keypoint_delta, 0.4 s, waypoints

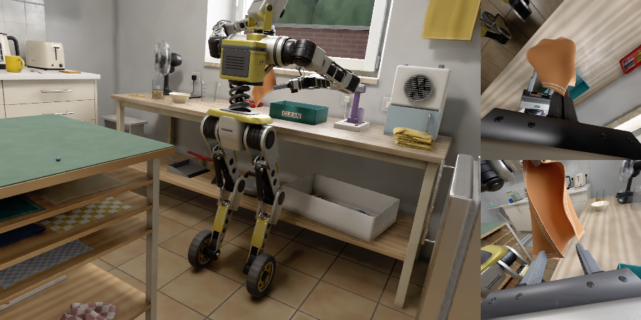R 207 151 1992, -96 26 13, 13 0 99, 57. L 159 11 2002, 17 95 26, -6 -25 97, 2. Base. Camera 1121, 2 28 96, 100 -8 0

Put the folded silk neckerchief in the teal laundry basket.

R496501501504500526496500472 L500500500500499504500501496
